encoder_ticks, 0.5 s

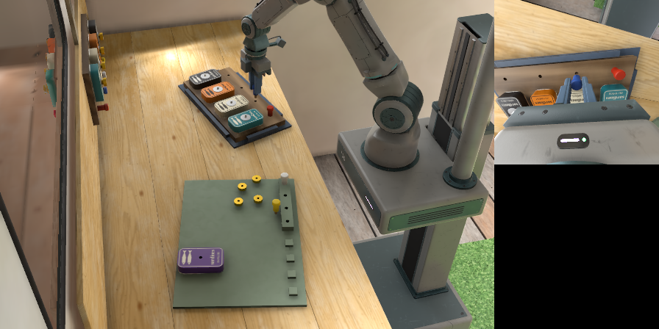R joints 39 30 -18 108 14 43 -81, 365 -385 77, 1 0 -100, -29 96 0, 20. Torso joints 488. Base. Camera 767 1180 1174, -17 -73 -66, -97 24 -1
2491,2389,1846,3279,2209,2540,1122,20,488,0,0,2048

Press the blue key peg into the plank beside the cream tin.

2498,2409,1855,3288,2218,2507,1115,11,488,0,0,2048
